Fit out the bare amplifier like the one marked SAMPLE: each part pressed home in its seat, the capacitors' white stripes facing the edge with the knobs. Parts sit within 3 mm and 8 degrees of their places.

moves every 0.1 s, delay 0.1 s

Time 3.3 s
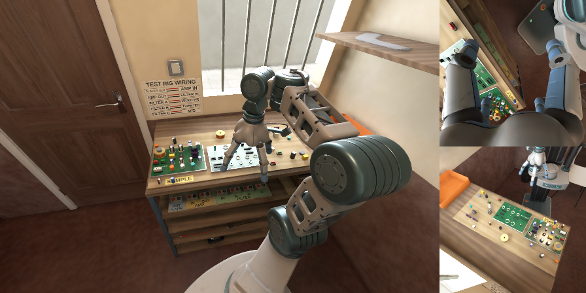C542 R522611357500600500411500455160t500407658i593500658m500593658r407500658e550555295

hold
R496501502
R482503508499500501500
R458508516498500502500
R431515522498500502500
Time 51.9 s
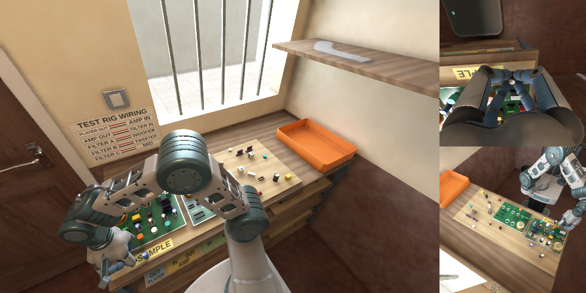C542 R420665298500600500407500536012t500484657i514500657m500515657r483500657e482563308

R540485533500509500500t500519489i472500482m500474483r529500482
R550495541500511500500t500518490i473500483m500476484r527500483
R555499544500512499500t500517491i475499485m500478486r526500485
R556500545500513499500t500519489i472499482m500474483r529500482
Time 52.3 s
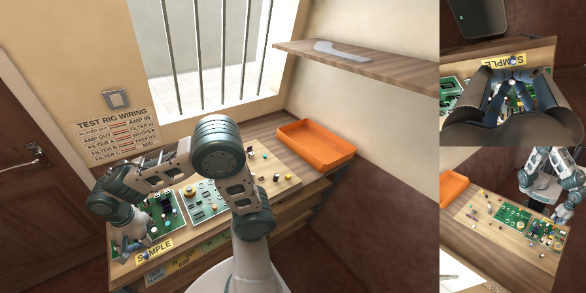C542 R435657311499600500412499547011t500484657i514500657m500515657r484500657e500558313

R555500546500513499500t500522487i469499478m500471480r532499479
R555501546500512499500t500524486i466499476m500468477r535499476
R555502545500512499500t500522488i469499479m500471480r532499479
R556505545501513499500t500518490i473499483m500476484r527499483
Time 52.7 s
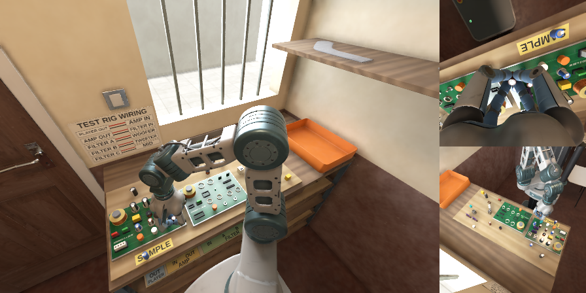C542 R459657330500600500422500563011t500485657i514500657m500515656r484500657e520555315

R556508545501513500500t500520488i470499480m500473481r530499480
R555510544500513500500t500519489i472499482m500474483r529499482
R553510544500512499500t500517491i475499485m500477486r526499485
R545508537501510499500t500519489i472499482m500474483r529499482
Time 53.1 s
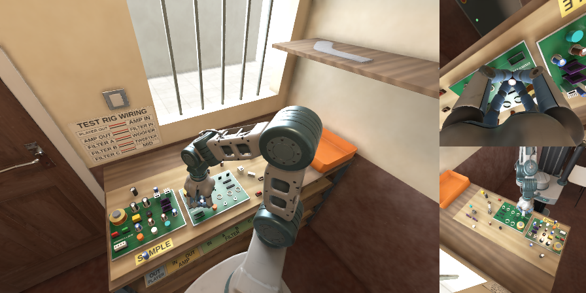C542 R483660349499600500435500576011t500485657i514500657m500515656r484500657e532555314

R532506526501508499500t500521487i469499479m500471480r532499479
R518503515t500523485i466499475m500468476r535499475
Rt500521488i469499479m500471480r532499479
R501500501t500517491i475499485m500477485r525499485
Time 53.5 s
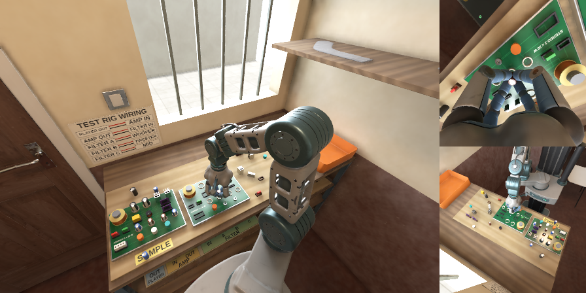C542 R497663360500600500444500583011t500485657i514500657m500515656r484500657e535555316

Ri475499485r525499485
R500500500500501500500i475498485r526499485
Ri475498485r526499485
R499500500500500500500i475498485r526499485
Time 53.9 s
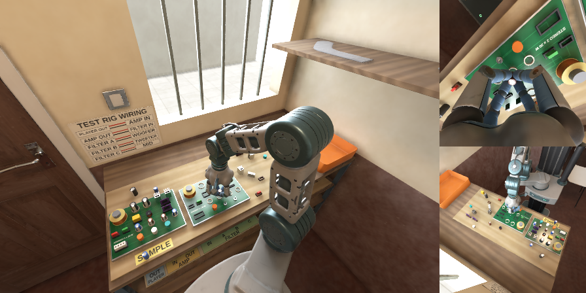C542 R498663361500600500445500584011t500485657i514500657m500515656r484500657e535555316

Ri475498485r526498485
Ri475498485r526498485
Ri475498485r526498485
Ri475498485r526498484
Ri475498485r526498484
Ri475498485r526498484
Ri475498485r526498484
Ri475498485r526498484
R499500500t500517491i475498485r526498484
R499504499501499500500i475498485r526498484
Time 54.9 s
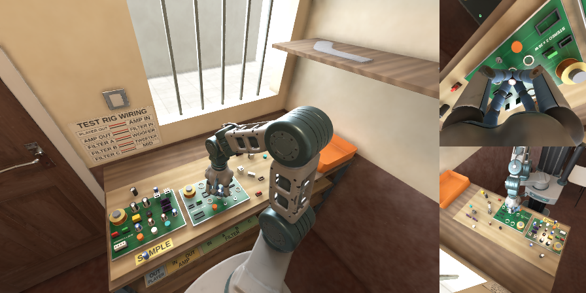C542 R498663361500600500445500583011t500485657i514500657m500515656r484500657e535555316

R499507499501498500500i475498485r526498484
R499508499i475498485r526498484
R499507500i475498485r526498484
R500508500i475497485r526498484
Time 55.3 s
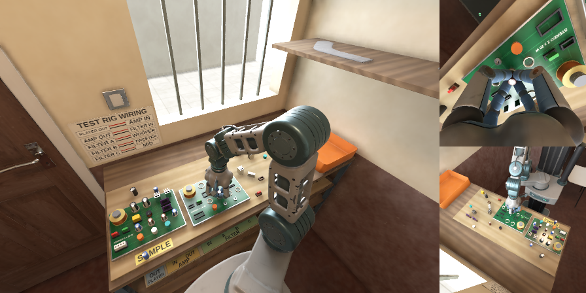C542 R497666360500600501443499582011t500485657i514500657m500515656r484500657e534555317

R500508500t500518490i474497484m500475484r527498483
R499509500t500517491i475497485m500477485r526498484
R499510500t500519489i472497482m500474482r529498482
R500511500t500522487i468500478m500471480r532500479
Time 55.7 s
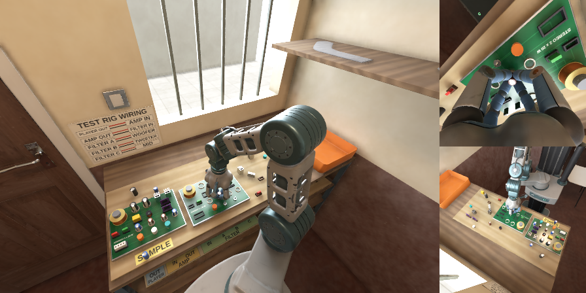C542 R497667361500600501443499582011t500485657i514500657m500515656r484500657e533556318

Rt500524485i465500474m500469477r535500475
Ri465500475r535500476
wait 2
R499505500t500512493i481500489m500483490r519500489
R499501500t500499500i500500499m500500501r500500499
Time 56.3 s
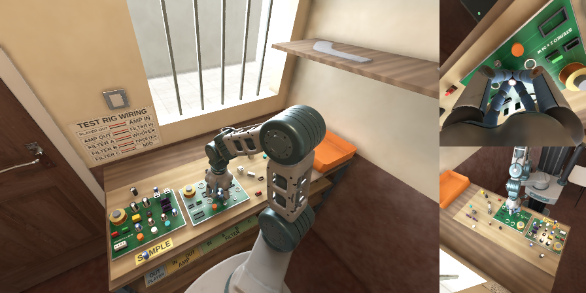C542 R497667361500600501443499582011t500485657i514500657m500515656r484500657e533556318

R500500500t500498500i502500500m500502500r498500500
Rt500496500i504500500m500504500r496500500
R500500500
R499498500
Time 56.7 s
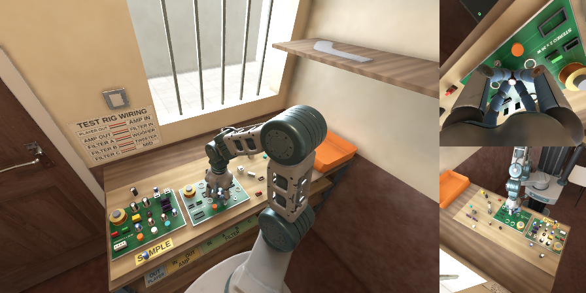C542 R498667360500600501443499582019t500481657i518500657m500518656r480500657e533556318

R499493500i504500500
R500489500t500499500m500502500r499500500
R500485500t500498500m500502501
R500484500m500502501
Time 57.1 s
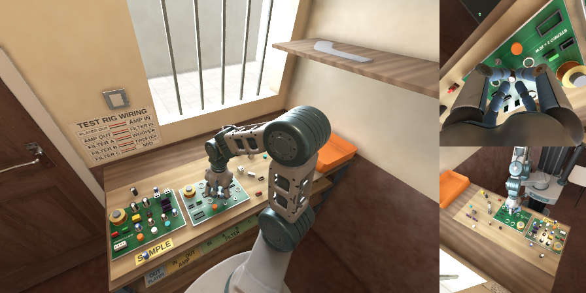C542 R497663360500600501443499582022t500479657i521500657m500520656r479500657e535555316

R500490500
Rt500500501
hold
hold
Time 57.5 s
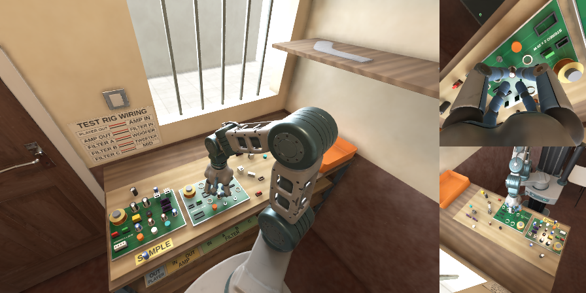C542 R497660360500600501443499582024t500478658i521500657m500521657r479500657e536555314

Rm500501500
R501497500t500488499i512500500m500512500r488500500
R504491501t500488499
R515490505t500490500
R531495511
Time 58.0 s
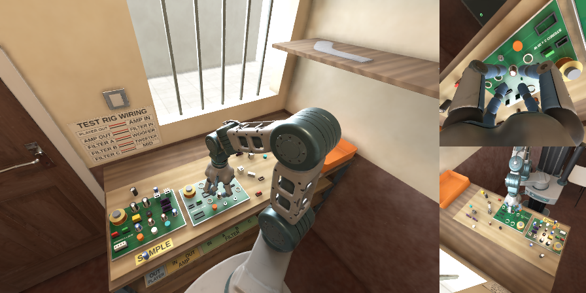C542 R499658361500600501443499582043t500468657i531500657m500530657r470500657e537555313

R547499516500501500500
R559500520
R565500522500501500500
R566500522
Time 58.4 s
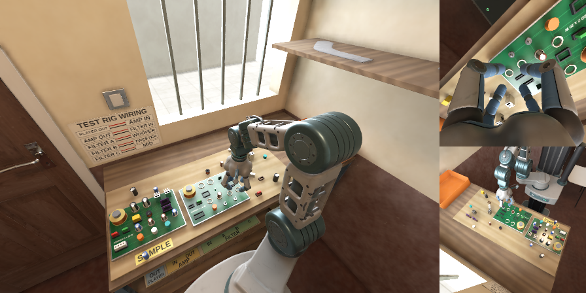C542 R523657369500600501444499583048t500466658i533500657m500533657r467500657e545555311

R566501523
R566503523500501499500
R566506523
R565508522500501499500
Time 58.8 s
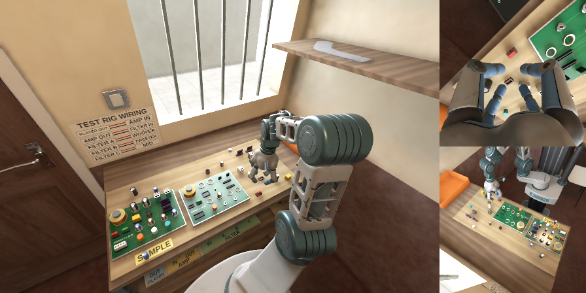C542 R548658377499600500445500583048t500466658i533500657m500533657r467500657e550556314

R565510522e525513522
R563510522
R554509518501501500500
R538506514
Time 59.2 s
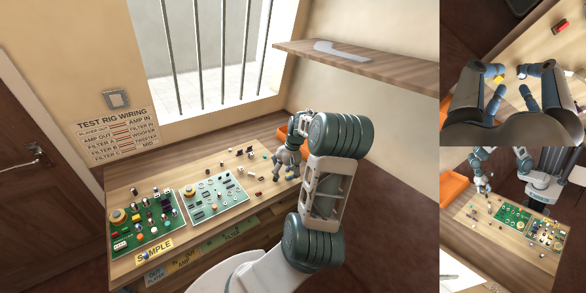C542 R575662386499600500445500584048t500466658i533500657m500533657r467500657e560561324

R520503508
R507501504
hold
R499500501500500499500
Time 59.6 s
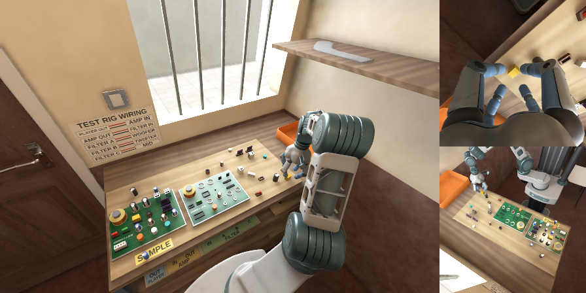C542 R583663389499600500446499584048t500466658i533500657m500533657r467500657e565564328

R499500500
hold
R499501500t500505500i496500500m500496500r504500500
R498505500500502500500
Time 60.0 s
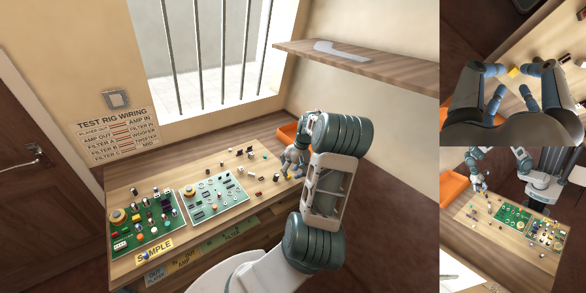C542 R583663389500600500446500584047t500466658i533500657m500533657r467500657e565564328

R497510500t500505500i496500500m500496500
R498514500500501500500t500505500i496500500m500496500r504500500
R499515500t500505500i496500500m500496500r504500500
R500513500t500505499i496500500m500496500
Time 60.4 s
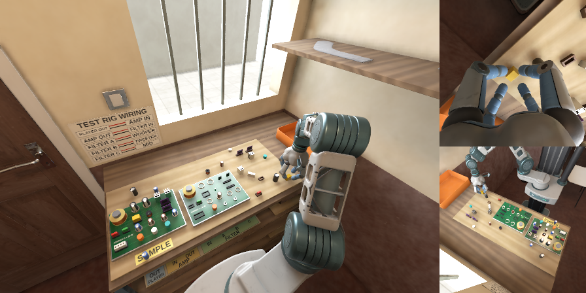C542 R582669389500600500447500585034t500474658i528500657m500528657r472500657e565565330

R500509500t500505499i496500500m500496500r504500500
R500504500t500505500i496500500m500496500r504500500
Ri496500500m500496500
R500500500t500504500i496500500m500496500r504500500
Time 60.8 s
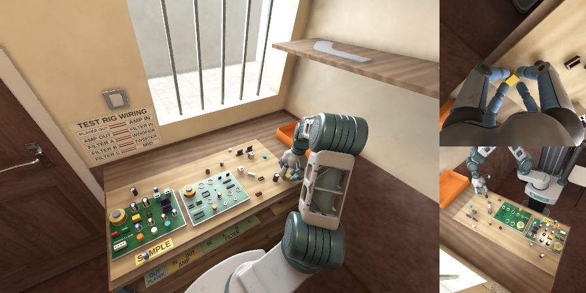C542 R582671389500600500447500585025t500479657i524500657m500524657r476500657e566566331

Rt500505500i496500500m500496500r504500500
Rt500505500i496500500m500496500r504500500
Rt500499500i501500500m500496500r499500500
Ri501500500m500496500
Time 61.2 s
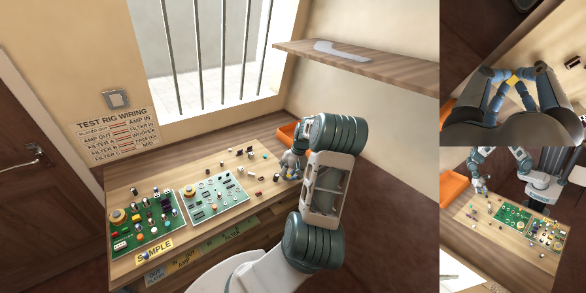C542 R582671389500600500447500585017t500483658i521500658m500519657r478500658e566566331

Rm500496501
Rm500496500
R500497500t500504499i494500498m500496498r505500498
R500488500t500511495i484500492m500486491r515500493
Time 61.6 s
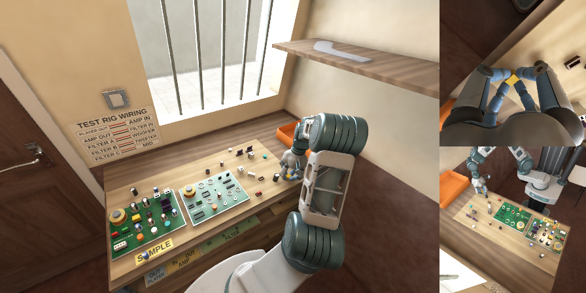C542 R582671389500600500447500585016t500481657i522500658m500516658r477500657e566566331

R498478499t500517491i475500486m500478485r524500487
R489468497t500517490i475500485m500476484r525500486
R477464494500501500500m500477486
R458475489t500516491i476500486
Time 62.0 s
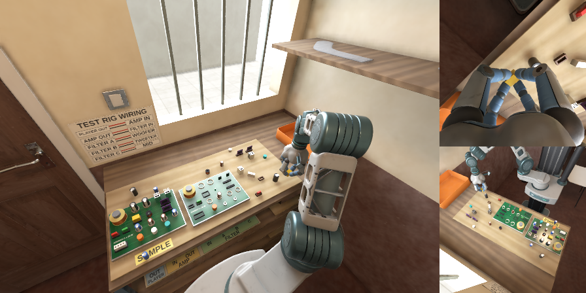C542 R579661388500600501448499585012t500483656i519500656m500514656r480500656e563563327

R441490485499501500500
R432498483499501500500
R429500482499502500500e479493485
R429500482
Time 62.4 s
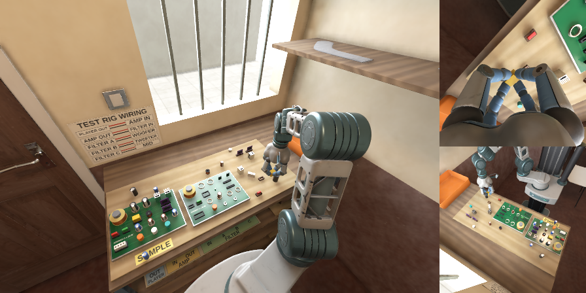C542 R551656381501600500450500586012t500483656i519500656m500514656r480500656e552557317

R429500482500501501500
R428501482500501501500
R428502481499501501500
R429503482499501501500
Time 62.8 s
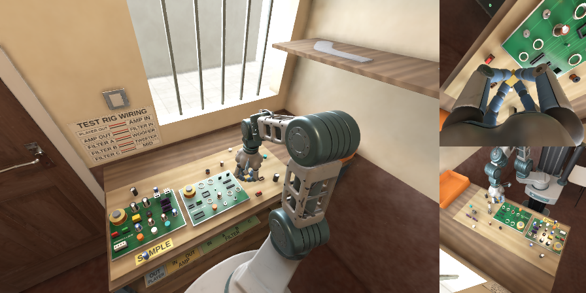C542 R524656374501600501451500587012t500483656i519500656m500514656r480500656e545555315

R429505483500501501500
R430505483500502501500
R435505483
R450504487
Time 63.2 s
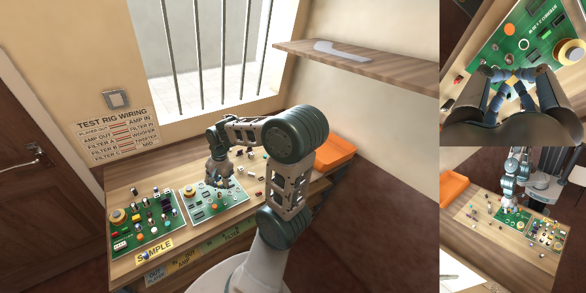C542 R494658367500600501453500588012t500483656i519500656m500514656r480500656e534555318

R468502491
R485501496
hold
hold
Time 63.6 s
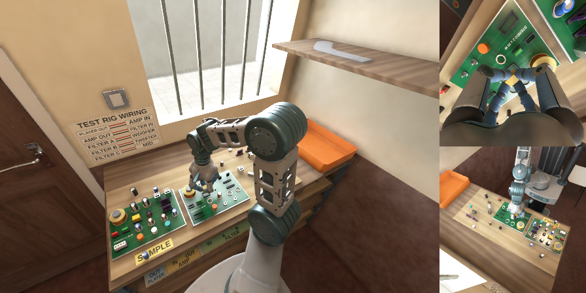C542 R482659364500600500453500588012t500483656i519500656m500514656r480500656e526556321

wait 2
Ri476501486m500478487r524501486
hold
R501499500
hold
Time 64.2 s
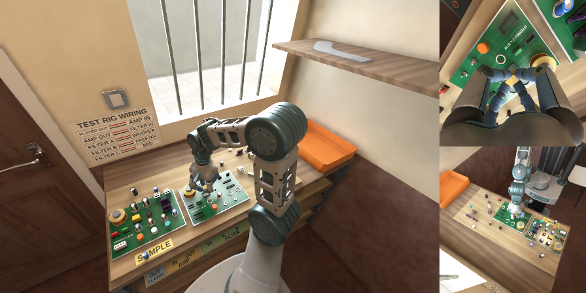C542 R482659364500600500453500588012t500483656i519500656m500514656r480500656e526556321

hold
hold
R500508501500501500500
R500516501
R499515500
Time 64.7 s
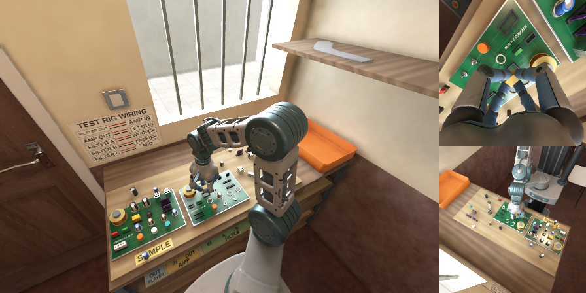C542 R483660364500600500454500589012t500483656i519500656m500514656r480500656e525556321

R500509500
R500506500500500500500
R500507500
R500508500
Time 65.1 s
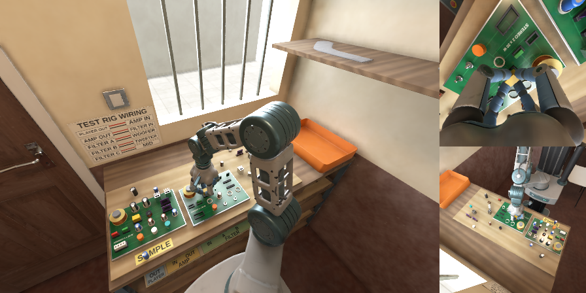C542 R483666364500600500454500589012t500483656i519500656m500514656r480500656e523557324

R500508500
R500510500
R500512500
R500511500m500477486r524500487
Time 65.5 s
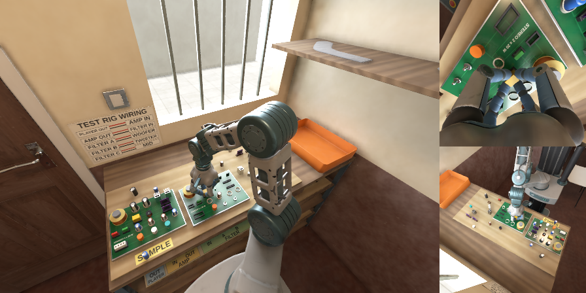C542 R482667364500600500454499589011t500483656i519500656m500514656r480500656e522557325

hold
hold
R500504500t500512494i481500490m500482490r518500491
R500501500t500504498i493500497m500494497r506500497
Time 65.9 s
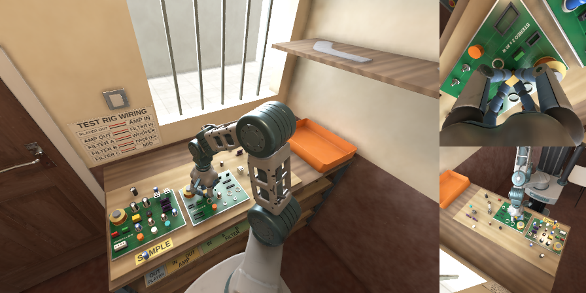C542 R482668364500600500454499589012t500483656i519500656m500514656r480500656e522557325

R500500500t500499500i501500500m500501500r499500500
Rt500497500i503500500m500503500r497500500
Rt500495500i505500500m500505500r495500500
R500498501t500487500i513500500m500517500r487500500
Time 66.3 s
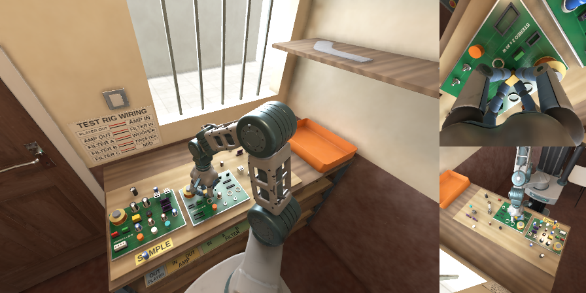C542 R482668364500600500454500589017t500481656i521500657m500517656r478500656e522557324

R500489501t500488501r488500501
R500480501i507500501m500511501r494500501
R500480502500502500500
R500485508500505500500
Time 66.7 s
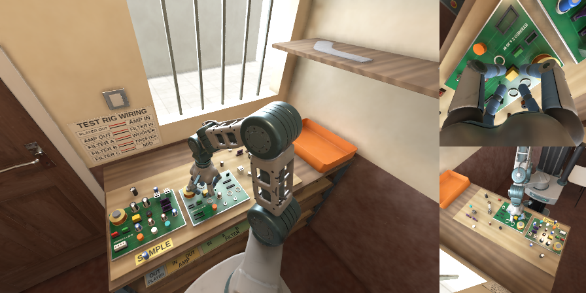C542 R483662365500600500454500589044t500469657i532500657m500531657r467500657e524556323

R501493527500513500500e496505514
R501499548500523500500e488510528
R501506563500531500500e480516540
R500511568500533500500
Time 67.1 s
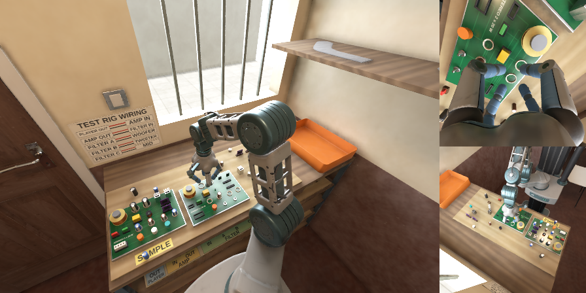C542 R483660382500600500484500599044t500468657i532500658m500532657r468500657e520560332

R501514556500527500500
R502514537501519500500
R500509517
R499503505501503500500
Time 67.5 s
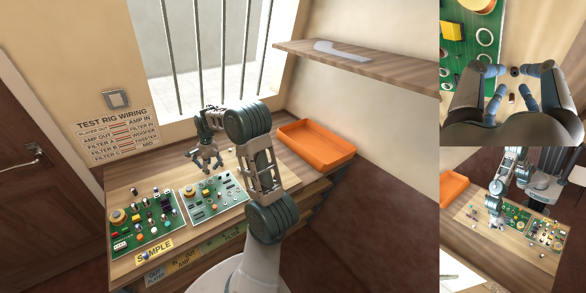C542 R484665399500600499513501599044t500468657i532500658m500532657r468500657e515566344

hold
R500500500501500500500
R500500500
hold
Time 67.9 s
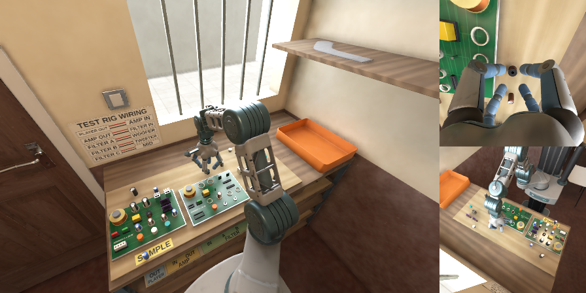C542 R483665400500600500513500599044t500468657i532500658m500532657r468500657e515566344

R500503500t500504500i495500500m500495500r504500500
R499508499
R498513498t500504500i495500500m500495500r504500500
R499516499t500504500i495500500m500495500r504500500
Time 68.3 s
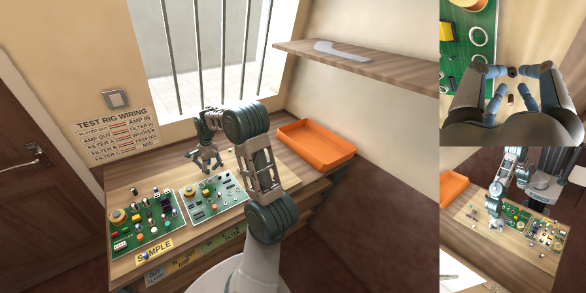C542 R483668399500600500513500599037t500471657i528500658m500528658r471500657e514566345

R500515500t500504500i495500500m500495500r504500500
R500511500t500504500i495500500m500495500r504500500
R500506500t500504500i495500500m500495500r504500500
R500502500t500504500i495500500m500495500r504500500
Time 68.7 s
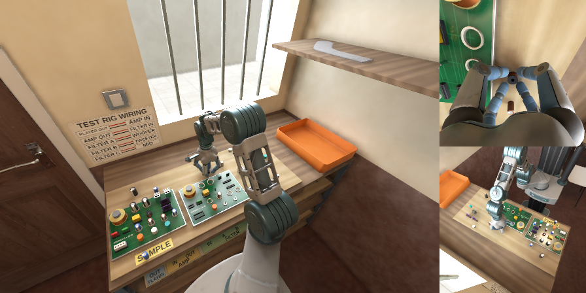C542 R483673399500600500513500599026t500477657i522500658m500522658r476500657e513568347

R500501500t500504500i495500500m500495500r504500500
Rt500504500i495500500m500495500r504500500
Rt500504500i495500500m500495500r504500500
Rt500499500i500500499m500500499r504500500
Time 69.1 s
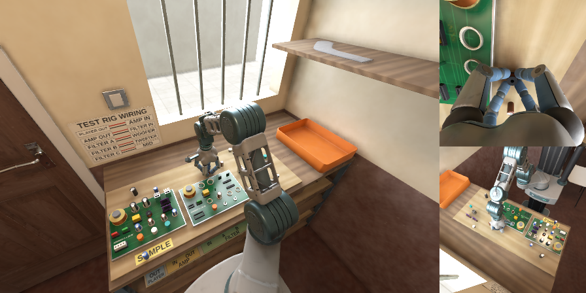C542 R483674399500600500513500599019t500480658i518500658m500518658r480500657e513568347

R500500500t500501500i498500499m500497499r501500500
R500499500t500506497i491500495m500491495r507500496
R500493500t500511495i483500492m500484492r513500493
R500483500t500509496i485500493m500486493r512500494
R500475499
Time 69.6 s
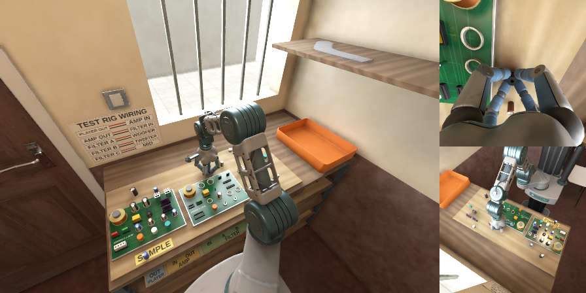C542 R483671399500600500513500599016t500482657i517500657m500517657r481500657e514567346

R501471496i487500494
R505477485500501500500
R511488469500503500500
R517497453499504500500t500509496i486500493m500486493r512500494
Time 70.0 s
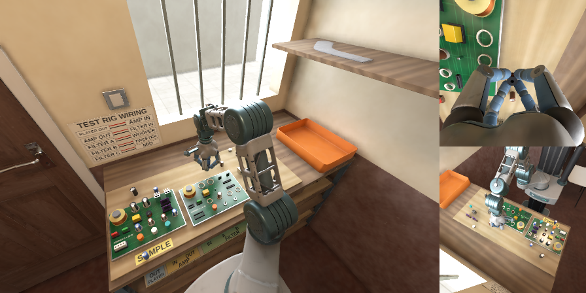C542 R484662396500600501514499599016t500482657i517500657m500517657r481500657e516563341

R521500443499505500500
R519500447500505500500t500510495i484500492m500484492r514500493
R514500461t500511495i482500491m500482491r516500492
R508500478499502500500t500511494i481500490m500481490
